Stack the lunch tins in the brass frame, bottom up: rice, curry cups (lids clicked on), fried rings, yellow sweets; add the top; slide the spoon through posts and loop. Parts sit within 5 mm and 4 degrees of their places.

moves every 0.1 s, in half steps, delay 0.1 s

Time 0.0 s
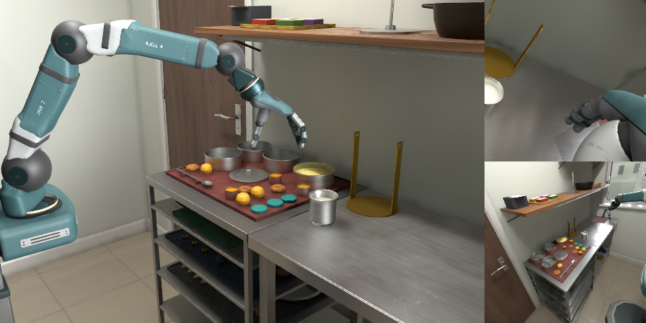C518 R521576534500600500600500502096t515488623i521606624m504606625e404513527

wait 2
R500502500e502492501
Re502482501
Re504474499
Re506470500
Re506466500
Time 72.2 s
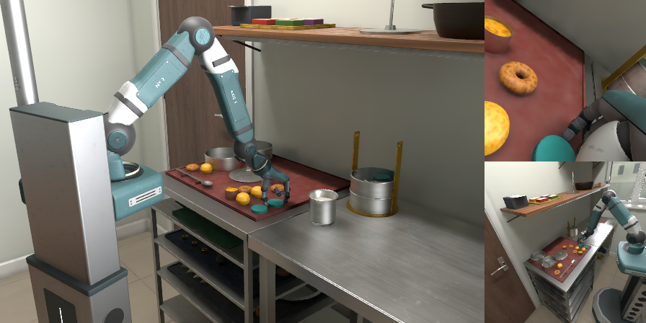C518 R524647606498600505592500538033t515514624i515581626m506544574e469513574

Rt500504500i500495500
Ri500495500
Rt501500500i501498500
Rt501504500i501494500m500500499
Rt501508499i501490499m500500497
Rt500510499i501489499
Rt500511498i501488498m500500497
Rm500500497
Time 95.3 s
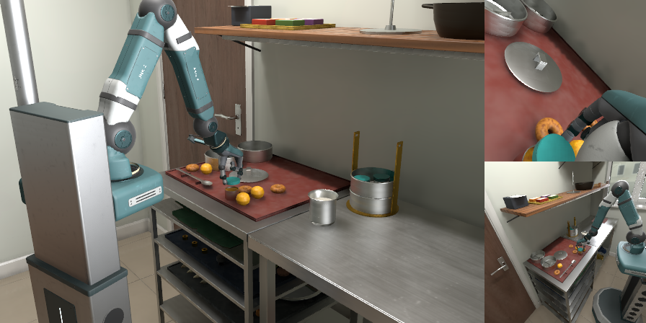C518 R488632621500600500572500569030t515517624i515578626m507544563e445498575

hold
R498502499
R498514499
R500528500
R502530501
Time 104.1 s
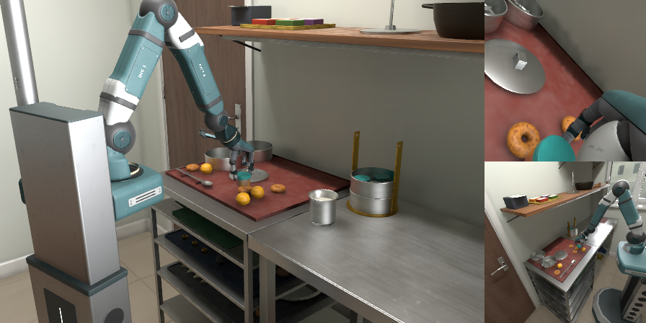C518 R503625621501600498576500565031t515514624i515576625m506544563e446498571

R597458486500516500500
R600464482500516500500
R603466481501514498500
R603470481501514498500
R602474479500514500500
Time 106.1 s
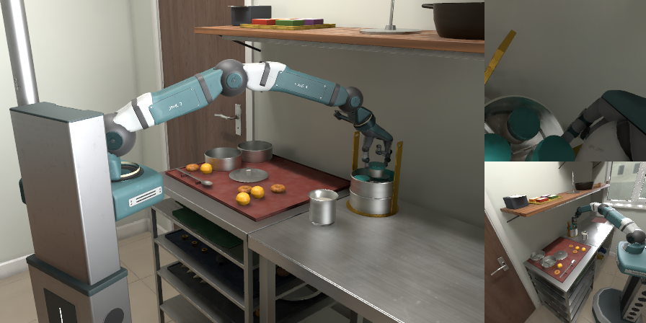C518 R605613597500600497596501528031t515514624i515576625m506544563e493543566

hold
hold
hold
hold
R498512499499496496500
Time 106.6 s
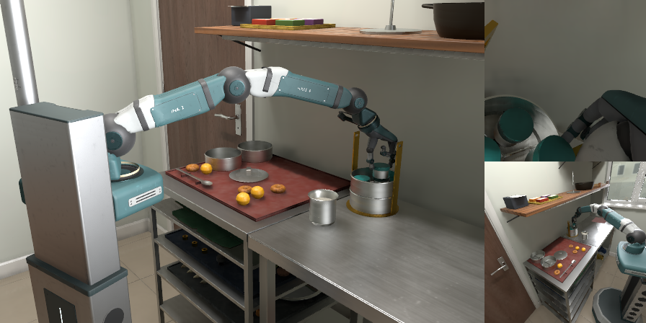C518 R605613597501600497596500528031t515514624i515576625m506544563e493545566

R498526499498494493500
R498538499497496495500
R500546500499498497500
R500548500
R498544499
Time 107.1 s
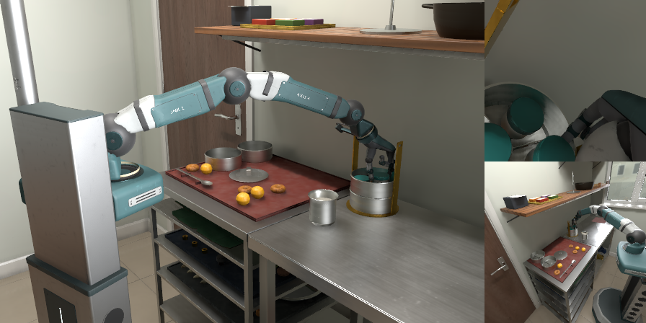C518 R605623596504600496595497531031t515514624i515576625m506544563e494547566

R498530499
R500520500
hold
hold
hold
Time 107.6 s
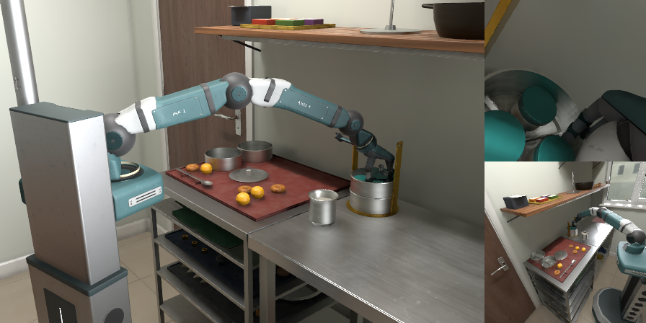C518 R605628596504600496595497531031t515514624i515576625m506544563e495549566

Rt500510499i501489498m500501500
Rt500503500i500496500m500501500
Rt500499500i500501500m500499500
Rt500497500i500503500m500499500
Rt500495500i500505500
R500496500t500494500i500507500m500500505
R500486500t500498500m500499507
R500472500i500503500m500499507
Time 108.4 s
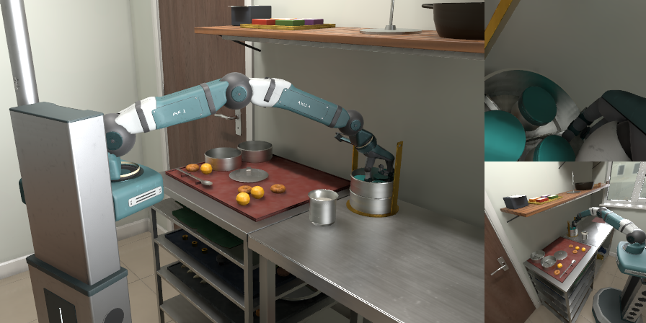C518 R605626596504600496595497531040t515508624i514584626m506543567e494548566

R500462500i501500500m500500506
R497460501t500501500m500501504
R497474501m500501503
R500490500
hold
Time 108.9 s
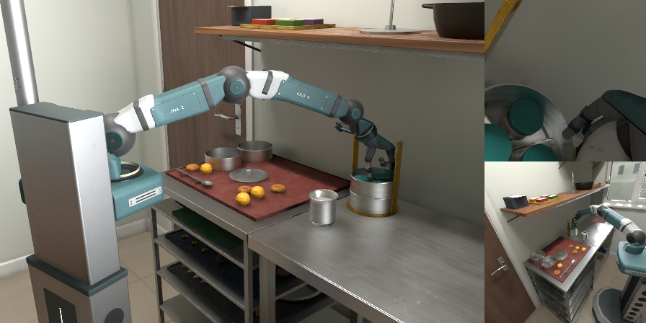C518 R605619596505600496595497531039t515509624i515584626m506544574e493545566

hold
hold
Rt500498500i500503500m500500504
Rt500492501i502511501m499501521
Rt500484500i504514500m498522542
Rt500481498i506518498m498555545
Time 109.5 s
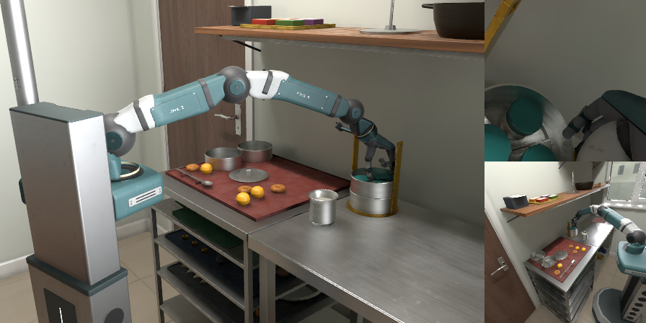C518 R605619596504600496595497531053t515502625i517594626m505545596e493545566

Rm499554530
Rm500542510
Rm500519501
hold
hold
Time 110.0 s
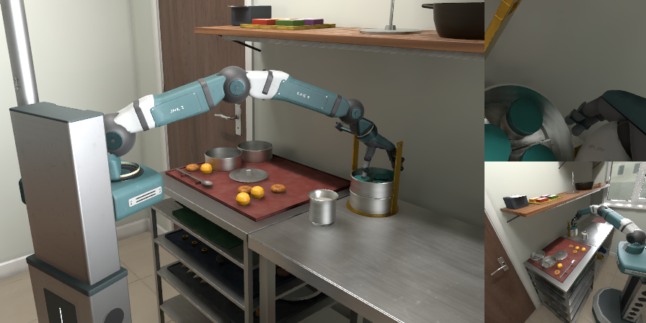C518 R605619596504600496595497531096t515488623i521605624m504604626e493545566

Rm500501499
R493500502t500515501i500488501m500493499
R474498508500498500500t500518502i500484502m500489500
R450494517501496498500t500517501i500485501m500488500
R425490524503496499500t500514500i500488500m500488500
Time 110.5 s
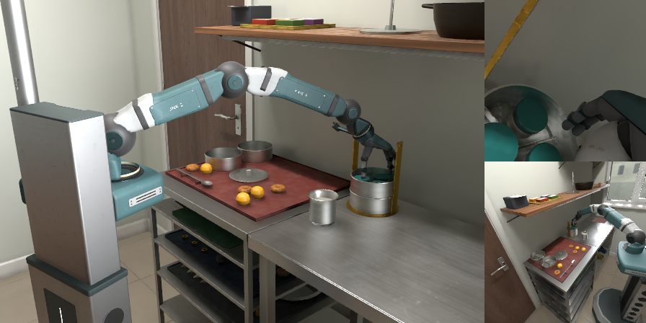C518 R600619598505600496595496532074t515504624i521591626m504596625e490538566

R410490530502494501500t500512500i500490500m500488500
R402490535500492500500t500512500i500489500m500488500
R399490539502490501500t500511500i500489500m500488500
R403488540501490503500t500509500i500488500m500488500
R407488545501490503500t500509500i500487500m500488500
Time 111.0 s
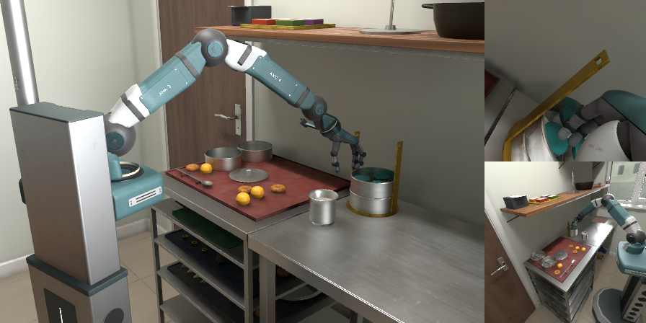C518 R574616607506600498592495539040t515521624i521574626m504578625e476518568

R409488552502488501500t500509500i500488500m500488500
R409488561502486501500t500509500i500493500m500488500
R411488568502486501500t501500500i500497499m500499500
R417488574502484501500t501512496i499489496m500496498
R425488581504484501500t500501500i500498500m500499500
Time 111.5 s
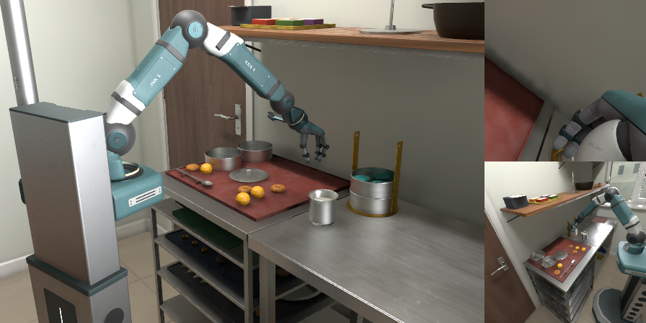C518 R551613623507600501586493550019t515530624i521561625m504566625e463508572

R431490589504484501500t501512497i500492498m500493499
R441492596504484501500t502519493i499488496m500491498
R450492601504484501500t500498501i500502501m500500501
R458494604506486500500i500508502m500502501
R461498605506486500500
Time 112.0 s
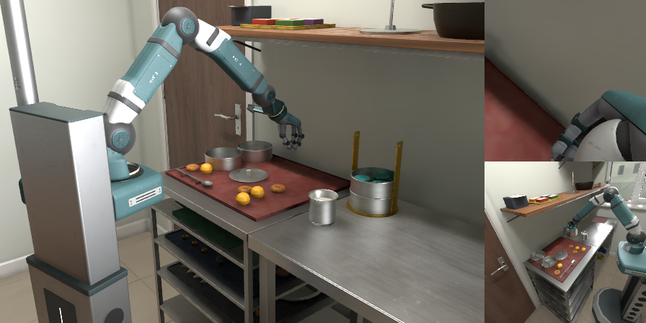C518 R536611651507600506577491563010t515535623i521559625m504561625e458508581

R466502609506488502500
R470504610506488502500
R473508609506488500500
R473510607506488500500
R473514607506488500500
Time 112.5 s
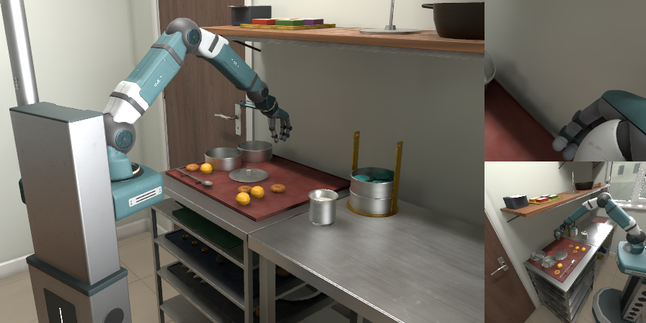C518 R529612677505599510571489570014t515532624i521562625m504562625e458517594

R472520606504488499500
R468524605504488501500
R465526602504490501500
R460530596504490499500
R456534595504488499500
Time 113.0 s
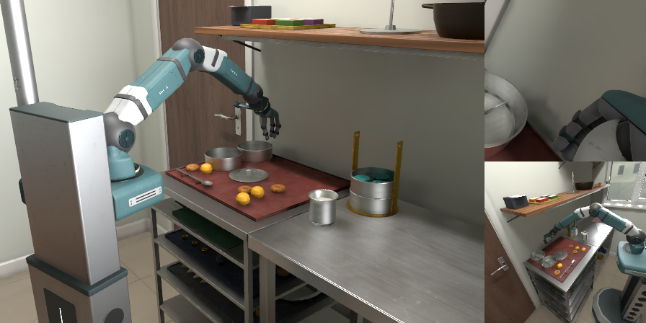C518 R521619704503599513563488577014t515532624i521562625m504562625e458532608

R451536591504488499500
R448538588504490501500
R449536580504490501500
R454534569503490499500
R462526553503492499500
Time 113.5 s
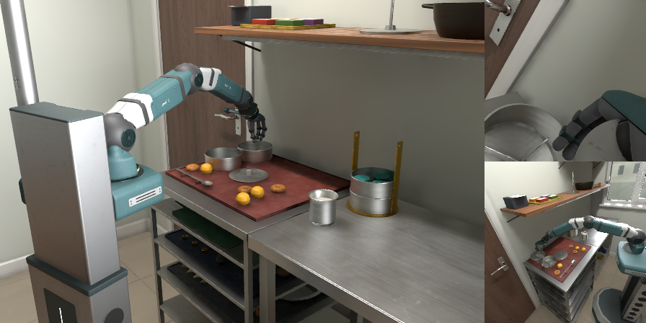C518 R507629728501599515554487583014t515532624i521562625m504562625e455552619

R474518536
R486508517
R496502505502500501500
R499498502
hold
hold
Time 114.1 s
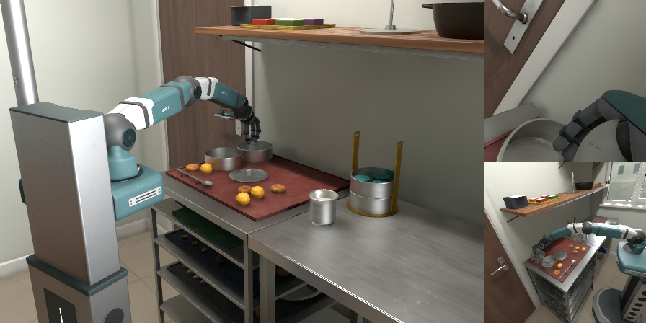C518 R505630732500599516554486583014t515532624i521562625m504562625e453559621

R500518500
R500538500
R500554500
R500560500
R500552500
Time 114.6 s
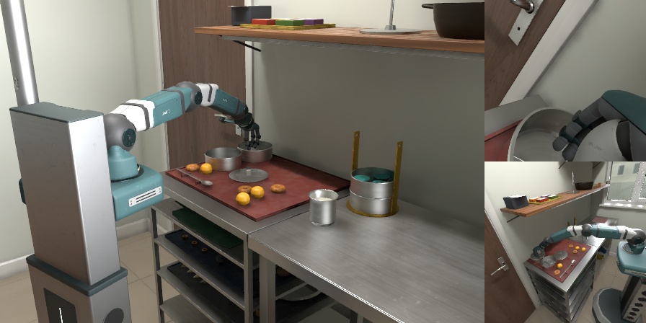C518 R504641732500599516554486583014t515532624i521562625m504562625e454566622

R500538500
R500520500
hold
hold
Rt499498501
Rt499503501i500497501m500495500
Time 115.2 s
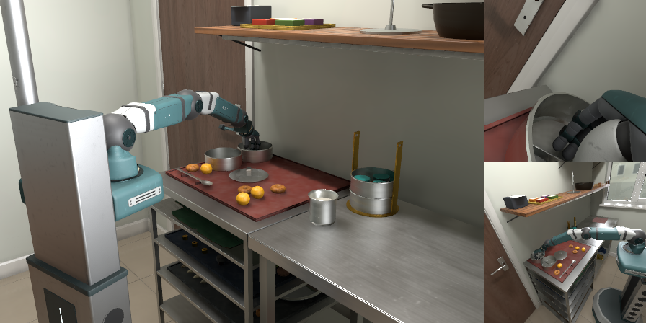C518 R504645732500599516554486583013t515533624i521562625m504562625e454570623

hold
Rt500504500i500496500m500495500
R502508501t500506500i500493500m500495500
Rt500506500m500495500
Ri500494500m500499500
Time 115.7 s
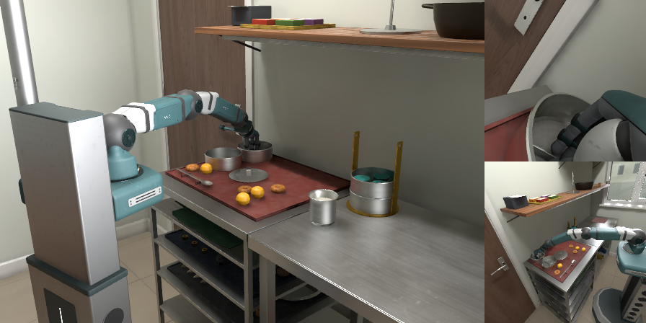C518 R504645732500599516554486583002t516538625i521555626m504556626e454570623

Rt500505498i500495498m500497498
Rt501516493i499489495m500493496
Rt503526487i499483491m501489494
Rt503529485i499482490m501488494
Rt504528486i500482491
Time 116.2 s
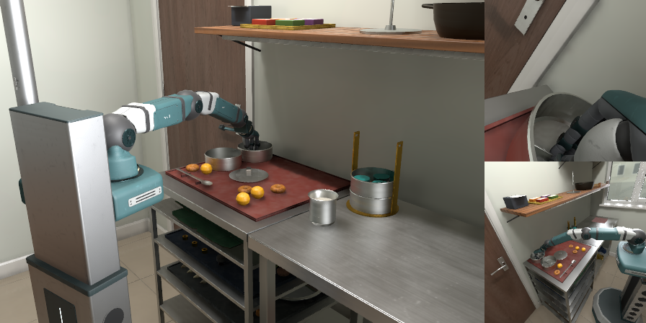C518 R504645732500599516553486583000t514541623i518551624m504555625e454570623

hold
hold
R503488499
R505470497
R513450487500502500500
R519438473500504500500
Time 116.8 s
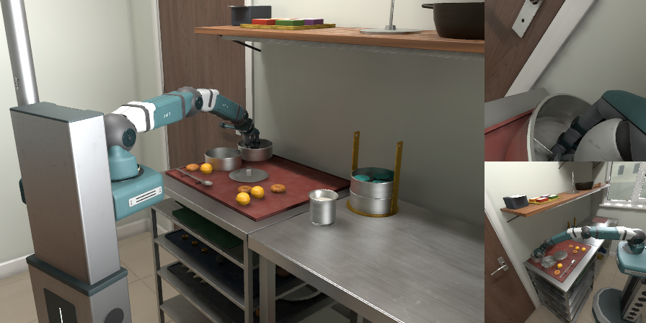C518 R505640731500599516554486583000t515541623i520552625m504553625e454564622

R526430460500506500500
R532430447500506500500
R535428438498508499500
R538426430498508499500
R535426425498508499500
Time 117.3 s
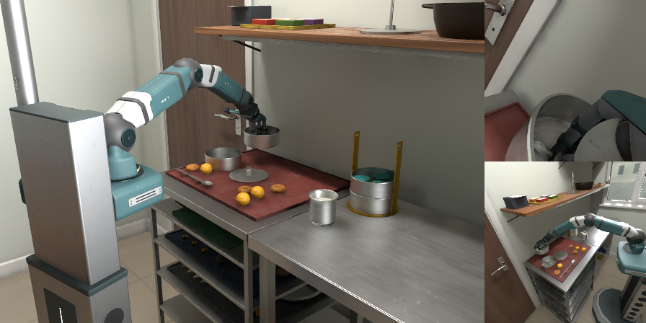C518 R513622717502599516559486579000t515541623i520552625m504553625e456540614

R534428421498508499500
R533432418498510499500
R532434416498510499500m501491496
R528436414498510499500
R527438412498510499500
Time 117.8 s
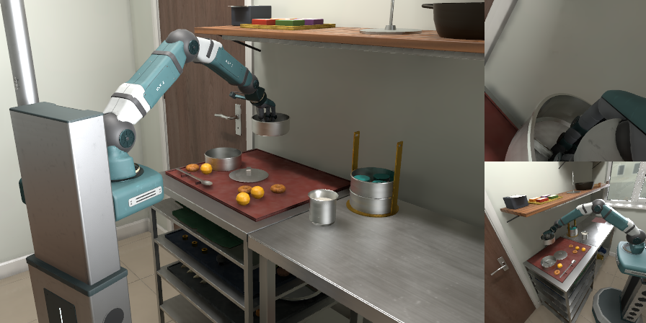C518 R521604695504599516566485574000t515541624i520552625m505553625e455519599

R526442408498510499500
R525446405496510501500
R523448402496512501500
R523452402498512499500
R522456400498514499500
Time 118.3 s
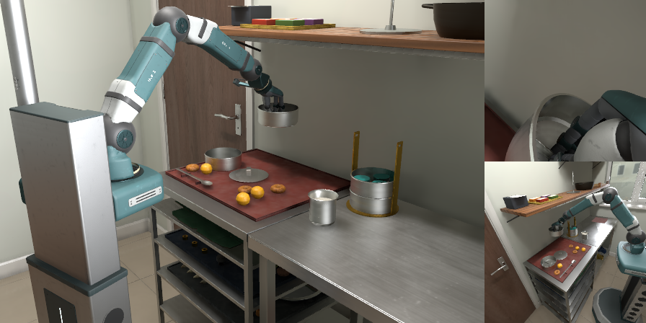C518 R527590670507599514573485567000t516541624i520552625m505553625e450504583

R520460399498514499500
R521464397498514499500
R522470394498516499500
R525478392497516501500
R527486391497518501500
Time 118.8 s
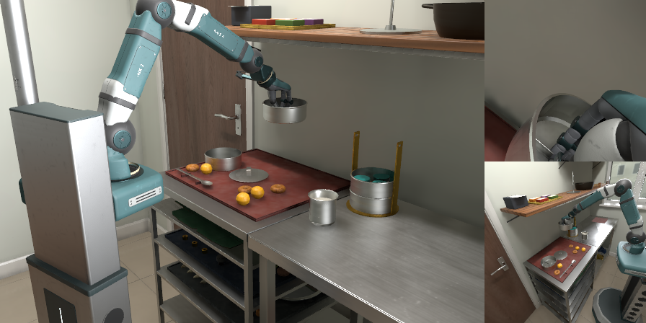C518 R532581643509599513582485556000t516541624i520552625m505553625e443496568

R533494393498518499500
R539504395498518499500
R549518400497520501500
R560530408497520501500
R568542421498518499500
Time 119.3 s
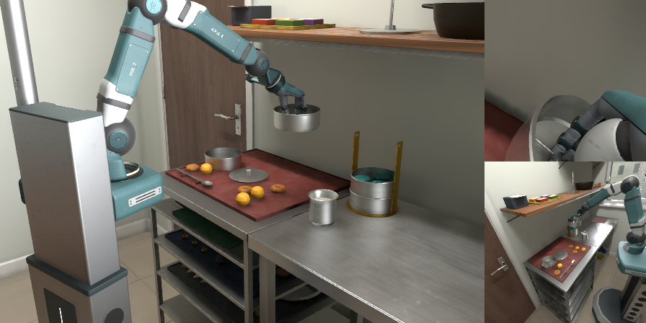C518 R542584617511599510590486541000t516541624i520552625m505553625e443494561

R575550432498516499500
R583556447498514499500
R587560459498512499500m499491495
R590562470499510497500
R591562479499508497500
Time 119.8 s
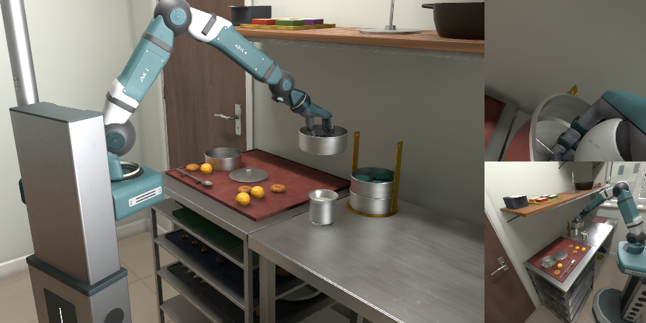C518 R563599604512599508595487529000t516541624i520552625m504553625e461503563

R591562486499506497500
R590560489499506497500
R582554493
R571548496501504498500
R556536497
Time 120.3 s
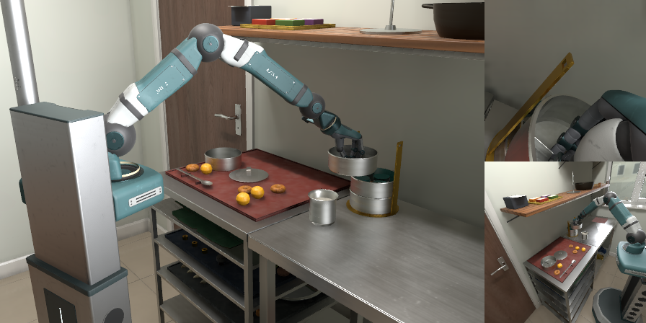C518 R585614602512599506596487525000t516541624i520552625m503552625e479521566

R540524499
R521512499
R506504500500500500500
Rt502527487m501492496
hold
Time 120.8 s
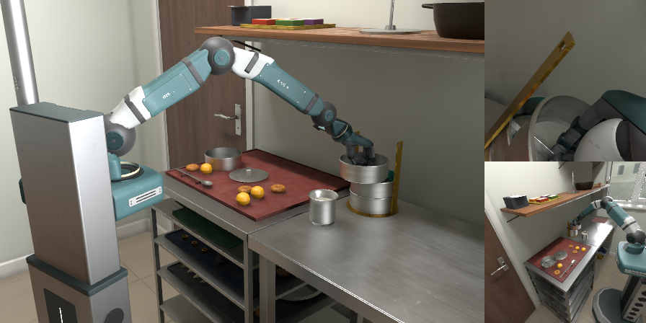C518 R590617602512599506596487524000t515541624i520552625m503552625e483526566

R502500501501500498500
R511498506
R523498514502502501500
R532498523503502503500
R536500526
